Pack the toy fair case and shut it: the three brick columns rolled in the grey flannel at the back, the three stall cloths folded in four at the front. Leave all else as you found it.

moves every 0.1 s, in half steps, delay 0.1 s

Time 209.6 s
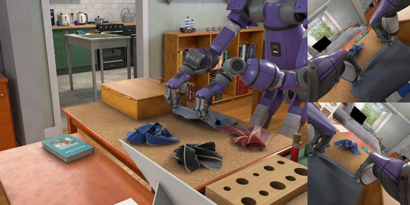C517 R523598558489599492424486437000t515538625i522551626m503546625r488547622e572567648 L547600530489599492591513540000t515462625i521448626m505451627r487453621e648571545

R517470511496500507500 L513478509496500507500
R520474513496498507500 L517482511496500507500
R523478516496500507500 L518482512494500508500
R528480516494500508500 L520486513494500508500
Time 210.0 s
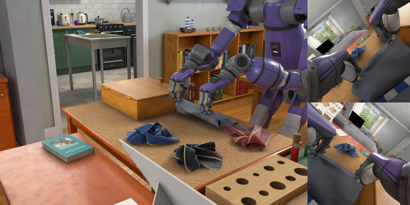C517 R527592561484598489425480437000t515538625i522551626m503546625r488547622e574569652 L550596532484598489590519540000t515462625i521448626m505451627r487453621e653573545

R529484517494500508500 L522490514494500508500
R528484519494500508500 L522492514494500508500
R528484519494500508500 L523490516494500508500
R528486519494500508500 L520488516494500508500
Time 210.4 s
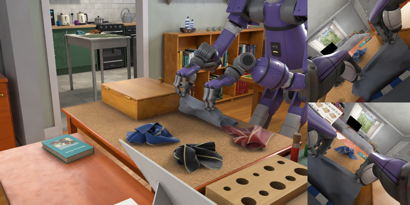C517 R533588565478596485426473438000t515538625i522551626m503546625r488547622e577572657 L555593535478596485588527539000t515462625i521448626m505451627r487453621e659575547

R530486520494500508500 L522490517493500510500
R530488520493500510500e515508532 L523492516493500510500
R530492520493500510500 L523496516493500510500
R530500520493500510500 L523500516492500509500
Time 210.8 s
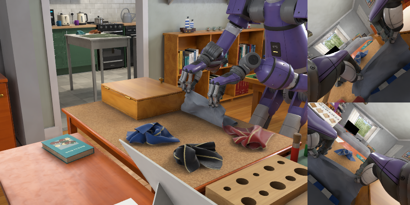C517 R539586569471594480428465439000t515538625i522551626m503546625r488547622e581574664 L559591538471594481586535537000t515462625i521448626m505451627r487453621e666577549

R530504520493500510500 L527504518492500509500e538506511
R530508520493500510500 L527504518493500510500
R532508521493500510500 L527506518493500510500
R532510521493500510500 L527508518493500510500
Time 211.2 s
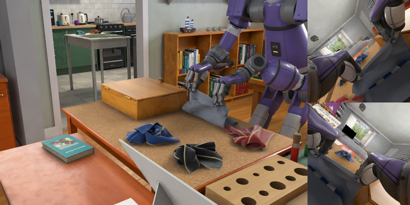C517 R545587573464590476431457441000t515538625i522551626m503546625r488547622e587576671 L564592541464590476583542535000t515462625i521448626m505451627r487453621e674578553

R532510521493500510500 L527508518493500510500
R530512520493500510500 L525510517493500510500
R528516519493500510500 L522512514493500510500
R525522517493500510500 L520516513493500510500
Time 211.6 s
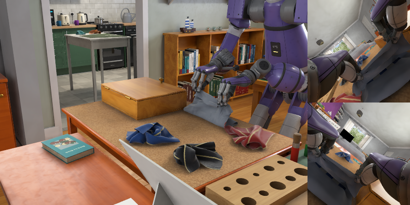C517 R551589577458586472435450444000t515538625i522551626m503546625r488547622e595578678 L569594545458586471580550533000t515462625i521448626m505451627r487453621e682579558

R525526517492500512500e532502531 L520518513492500512500
R523528516493500510500e532500528 L518520512492500512500
R523528516493500510500e535500526 L518520512493500510500
R522526514493500510500 L518518512493498510500
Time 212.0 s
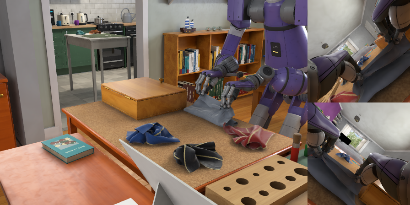C517 R555594580452581467439442446000t515538625i522551626m503546625r488547622e602578684 L573597547451581467576558530000t515462625i521448626m505451627r487453621e690580564

R523528516493500510500 L518520512493498510500
R522528514493500510500 L517520511493500510500
R517526511494500508500 L514516512494500508500
R513526509496500507500 L513516509496500507500
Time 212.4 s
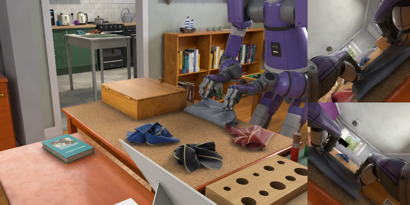C517 R559600583446576464443436449000t515538625i522551626m503546625r488547622e609578688 L576601549446576463572564528000t515462625i521448626m505451627r487453621e695580573

R509524508497500505500 L512514508497500505500
R509522508497500505500 L510514507497500505500
R510524507497500505500 L510514507497500505500e509498526
R510524507497500505500 L510512507497500505500e509496518
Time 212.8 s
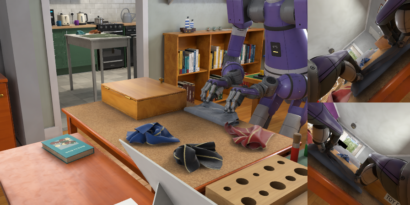C517 R561605584444573462446432451000t515538625i522551626m503546625r488547622e613578689 L578604551444573461569567526000t515462625i521448626m505451627r487453621e697579580

R508522506497500505500 L508512506497500505500e509496516
R508518506 L508512506498500503500e507496512
R507514504498500503500 L507508504e505498503
L503504502499500502500e504500498
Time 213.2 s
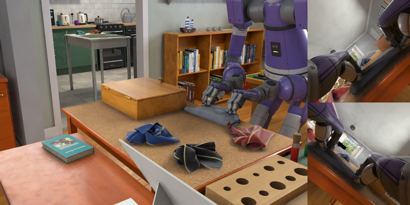C517 R563608585442571460448430452000t515538625i522551626m503546625r488547622e615577690 L580605552442571460568569525000t515462625i521448626m505451627r487453621e699579582

L502504501e501500498
Lm500512493
hold
Rt504532484i497479490
Rt503523489i498487494m502498497r499505500 Lt502476489i499512494m499505495r500495501
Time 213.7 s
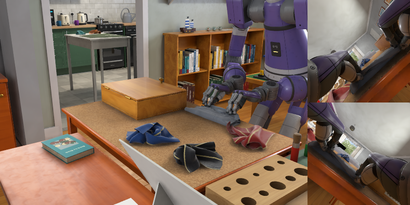C517 R563608585441570460448429452000t515538625i522551626m503546625r488547622e615577690 L580606552441570460567570524000t516461625i521448626m506451627r487453621e699579582

Rt501505497i499503499m501510500r499510500 Lt500496497i500496499m498491500r499485501
Rt500491500i500514501m500516501r499517500 Lt499510499i500487500m498484499r500484501
Rt500488500i500515499m501515500r500514500 Lt499514500i500486500m499483500r501489499
Rt500487501i500514499m501514501r501509500 L500498500t500515501i500488500m500488499r501491499
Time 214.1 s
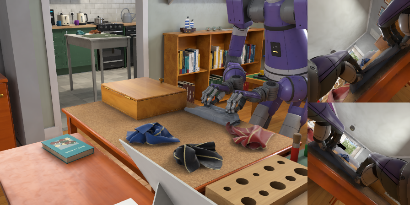C517 R563608585441570460448429452012t515533624i521561626m503560625r487562622e615577690 L580606552441570460567570524015t515467624i521437626m504437626r487438622e699579582

Rt500494500i500505499m501507500r501504500 Lt500507501i500496500m500496500
Rt500499500m500503501 Lt500501500
Rr500501500 Lm500501500r500499500
Rm500499500
R502500501i500499500 L502500501
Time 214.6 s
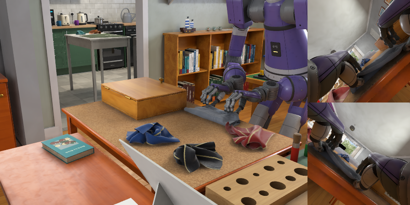C517 R563608585441570460448429452024t515528624i521566625m504566625r488566622e615577690 L580606552441570460567570524025t515473624i521433626m504433625r488433621e699579582

hold
R502498501 L502500501
L502500501
hold
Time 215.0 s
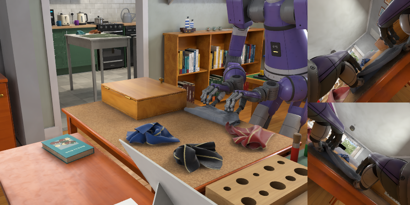C517 R563608585441570460448429452023t515528624i521566625m504566625r487566622e615577690 L580606552441570460567570524025t515473624i521433626m504433625r488433621e699578582

hold
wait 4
R503500502 L503500502
R508498506 L508500506
R513498509 L513500509
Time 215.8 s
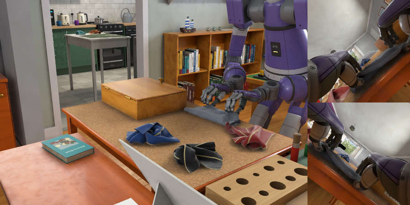C517 R564608586441570460448429452023t515528624i521566625m504566625r487566622e616577691 L581606553441571460567570525025t515473624i521433626m504433625r488433621e700578583

R517496511 L518498509
R515496510501500498500 L518496509501500498500
R511492509503500495500 L518494505502500497500
R503484509506502492500 L515488496506500492500
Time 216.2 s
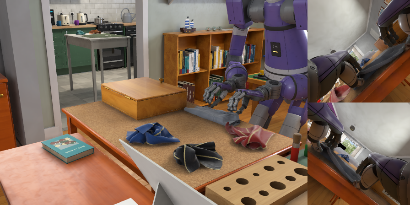C517 R567607588442572461447431451023t515528624i521566625m504566625r487566622e617576693 L585605555442571460568569525025t515473624i521433626m504433625r488433621e703577584

R497476508509502487500 L512480489509500487500e512496465
R491468503511500483500 L511474483511500483500e507496440
R486462503513500480500 L510470478513500480500
R483462501514500478500 L506470473514500478500
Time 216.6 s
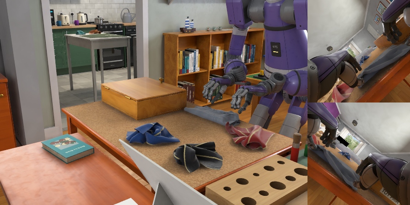C517 R566601590451580467439441447023t515528624i521566625m504566625r487566622e615576694 L588601552451580466575559530025t515473624i521433626m504433625r488433621e705576572

R481462497516500477500 L502470472517500478500
R473462494516502477500 L495472468517500478500
R470464492514502478500 L488474463516502477500
R465464488514502478500 L483476460516500477500
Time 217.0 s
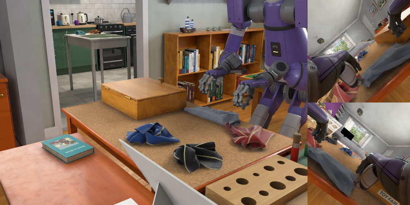C517 R561594589464590476430457442023t515528624i521566625m504566625r487566622e604577688 L587595545464590476583542535025t515473624i521433626m504433625r488433621e699574555

R464466486514502476500 L481478461514500478500
R461466486514504476500 L479478459514500478500
R460464485514504478500e436494438 L478478457514500478500
R460464485514502478500 L478476457517500478500
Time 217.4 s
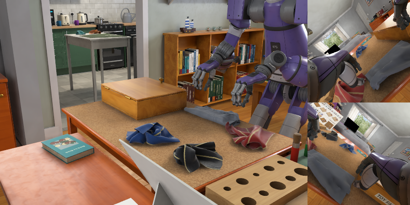C517 R554587586479597487424475440023t515528624i521566625m504566625r487566622e592577676 L584591537479597485589525539025t515473624i521433626m504433625r488433621e687572543

R460466485513502477500 L480478458516500480500
R469472489511502481500 L485482466512500482500
R478478493509502487500 L490486476509500487500
R488488497 L493492488
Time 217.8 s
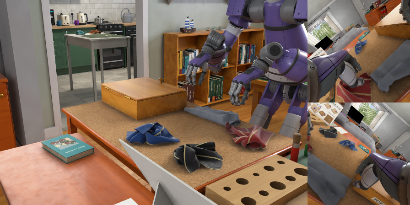C517 R548581584492600495421490440023t515528624i521566625m504566625r487566622e582574665 L581587530492600494591510540025t515473624i521433626m504433625r488433621e677569535

hold
R500500500 L500500500500500500500
hold
hold
R504506501501502498500t500496500i500504500m500503500r500504500
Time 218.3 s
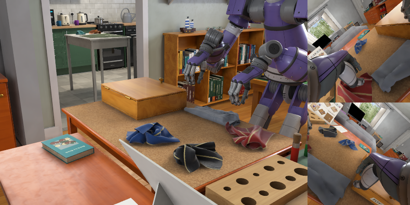C517 R547581584493600495420491440023t515528624i521566625m504566625r487566622e582574664 L581587530493600495591509540025t515473624i521433626m504433625r488433621e676569535

R510514499503502495500t500491500i500509500m500509500r500510500
R517522499504502493500t500486500i500514500m500514500r500512500
R522528500506502492500t500483500i500517500m500517500r500513500
R523532501506502492500t500483500i500517500m500517500r500515500
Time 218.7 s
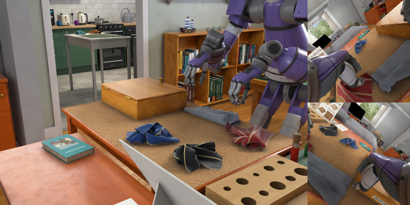C517 R550584584496600498419495441044t515518624i521576625m504577625r487576622e584575664 L581587530493600495591509541025t515473624i521433626m504433625r488433621e676569535

R523532501506502492500r500513500
R523530501506504492500
R523532501507504490500
R523530501504502491500
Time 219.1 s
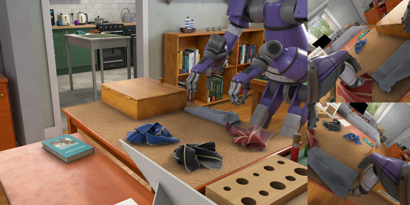C517 R555590585502600502418503443072t515504624i521590625m504591625r487591622e587577663 L581587530493600495591509541025t515473624i521433626m504433625r488433621e676569535

R523530501506502492500
R519524501504502493500
R513518499503502495500
R507510500
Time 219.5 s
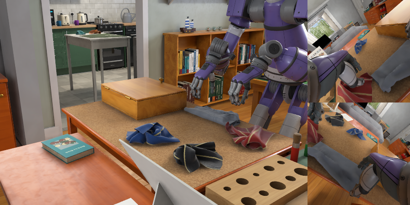C517 R559596585508600505418509444073t515503624i521591625m504591625r487591622e590578663 L581587530493600495591509541025t515473624i521433626m504433625r488433621e676569535

hold
R500500500
hold
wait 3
R508508503
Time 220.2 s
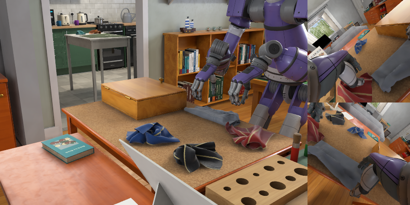C517 R560597585509599505417510444073t515503624i521591625m504591625r487591622e590578663 L581587530493600495591509541025t515473624i521433626m504433625r488433621e676569535

R518518505501500498500
R523524506
R523522506
R520522506
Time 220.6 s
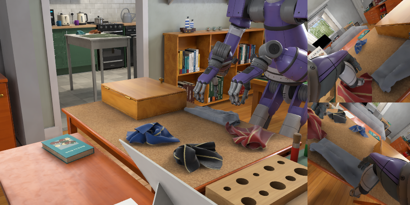C517 R564601586509599506418511444073t515503624i521591625m504591625r487591622e594579665 L581587530493600495591509541025t515473624i521433626m504433625r488433621e676569535

R517520507
R511518505
R505516503
R500516500
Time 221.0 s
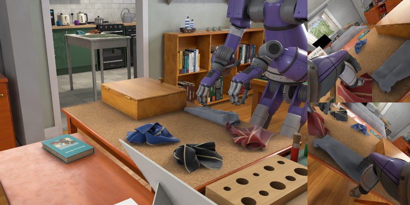C517 R566605587509599506418511445073t515503624i521591625m504591625r487591622e596580668 L581587530493600495591509541025t515473624i521433626m504433625r488433621e676569535

R500514500
R500514500
R500514500
R500514500
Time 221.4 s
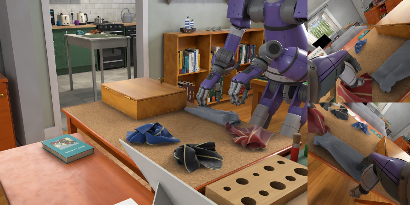C517 R566607587509599506418511444072t515503624i521590625m504591625r487591622e597580668 L581587530493600495591509541025t515473624i521433626m504433625r488433621e676569535

R500512500
R500508500
R500504500
hold
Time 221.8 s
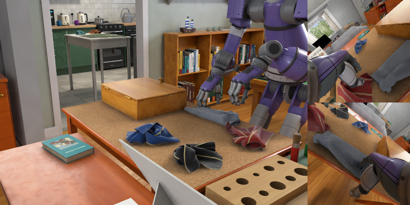C517 R566609587509599506418511444072t515503624i521590625m504591625r487591622e597580669 L581587530493600495591509541025t515473624i521433626m504433625r488433621e676569535

hold
Ri500501501
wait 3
R502500497
R504500493
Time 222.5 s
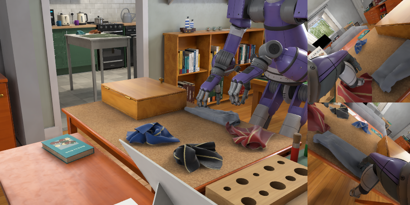C517 R566609587509599506418511444073t515503624i521591626m504591625r487591622e597580669 L581587530493600495591509541025t515473624i521433626m504433625r488433621e676569535

R507500490i500500499
R507500490
R507500490
R507502493
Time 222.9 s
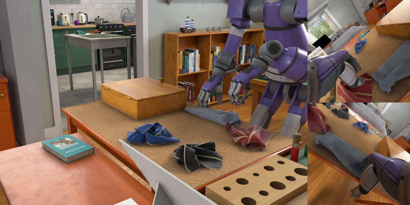C517 R568609585509599506417511445072t515503624i521590625m504591625r487591622e598580667 L581587530493600495591509541025t515473624i521433626m504433625r488433621e676569535

R507502493
R507500493
R507500490i500501500e496500492
R507500490
